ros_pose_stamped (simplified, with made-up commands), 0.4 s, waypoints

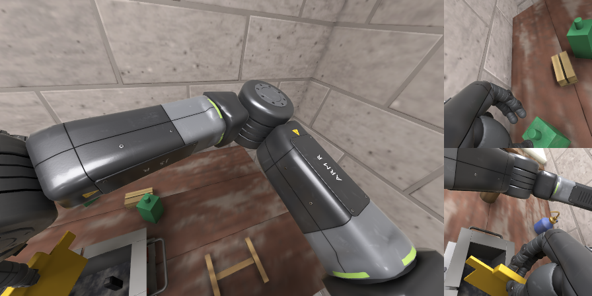R 315 199 230, 0 0 -100, 38 92 0, 6, tips 15 35 124, 24 56 125, 7 56 125, -10 43 56, -22 41 51. L 614 276 149, 0 0 -100, -34 94 0, 30, tips 15 -24 125, 24 -69 125, 6 -70 126, -10 -40 66, -21 -39 60. Base. Camera 184 -31 527, 69 -32 -65, -36 -93 8
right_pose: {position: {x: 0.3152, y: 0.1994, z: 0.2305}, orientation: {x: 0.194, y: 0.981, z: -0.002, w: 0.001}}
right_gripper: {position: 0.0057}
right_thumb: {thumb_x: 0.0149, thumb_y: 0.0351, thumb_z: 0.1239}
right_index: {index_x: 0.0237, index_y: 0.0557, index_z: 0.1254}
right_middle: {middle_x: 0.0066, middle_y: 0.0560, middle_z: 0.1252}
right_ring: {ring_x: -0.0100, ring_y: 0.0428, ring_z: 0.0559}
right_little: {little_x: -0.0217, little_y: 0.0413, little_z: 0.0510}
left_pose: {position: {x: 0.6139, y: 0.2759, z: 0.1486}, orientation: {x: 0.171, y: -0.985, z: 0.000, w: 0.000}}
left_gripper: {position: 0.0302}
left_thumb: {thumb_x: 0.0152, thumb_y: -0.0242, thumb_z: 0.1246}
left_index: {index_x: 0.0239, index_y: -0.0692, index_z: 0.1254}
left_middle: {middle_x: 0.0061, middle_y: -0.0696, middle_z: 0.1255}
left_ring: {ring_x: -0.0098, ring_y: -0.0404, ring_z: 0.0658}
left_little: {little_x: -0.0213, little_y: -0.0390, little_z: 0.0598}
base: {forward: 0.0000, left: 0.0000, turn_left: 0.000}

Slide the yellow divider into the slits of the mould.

right_pose: {position: {x: 0.3154, y: 0.1997, z: 0.2316}, orientation: {x: 0.194, y: 0.981, z: -0.002, w: 0.001}}
right_gripper: {position: 0.0000}
right_thumb: {thumb_x: 0.0168, thumb_y: 0.0529, thumb_z: 0.1174}
right_index: {index_x: 0.0218, index_y: 0.0468, index_z: 0.1221}
right_middle: {middle_x: 0.0054, middle_y: 0.0482, middle_z: 0.1216}
right_ring: {ring_x: -0.0101, ring_y: 0.0431, ring_z: 0.0556}
right_little: {little_x: -0.0211, little_y: 0.0405, little_z: 0.0515}
left_pose: {position: {x: 0.6137, y: 0.2762, z: 0.1485}, orientation: {x: 0.171, y: -0.985, z: 0.000, w: 0.000}}
left_gripper: {position: 0.0304}
left_thumb: {thumb_x: 0.0155, thumb_y: -0.0240, thumb_z: 0.1250}
left_index: {index_x: 0.0240, index_y: -0.0694, index_z: 0.1254}
left_middle: {middle_x: 0.0061, middle_y: -0.0698, middle_z: 0.1256}
left_little: {little_x: -0.0215, little_y: -0.0394, little_z: 0.0593}
